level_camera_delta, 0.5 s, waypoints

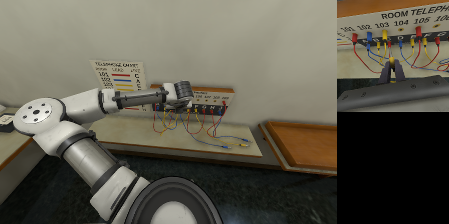R 43 419 433, -3 85 52, 100 0 6, 12. Base. Camera 689, 0 71 70, 100 0 0

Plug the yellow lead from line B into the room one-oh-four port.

R530507537501518499488 B500500500
